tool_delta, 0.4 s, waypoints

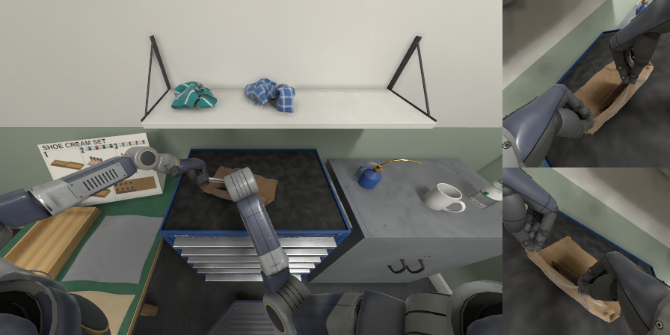R -59 513 379, -14 99 7, 7 -6 100, 0, tips 16 41 126, 24 52 126, 4 48 126, -13 47 122, -28 49 109. L -185 511 415, 21 98 -7, -59 6 -81, 0, tips 14 -40 125, 20 -49 125, 4 -49 126, -13 -47 122, -28 -49 109. Base. Head 0 46. Camera 1549, 0 72 70, 100 0 0

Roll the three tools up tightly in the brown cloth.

R499504498t501524491i495486495m501494497r500500500l500500500 L499496497t503481493i500510496m501507497r500500500l500500500 B500500500
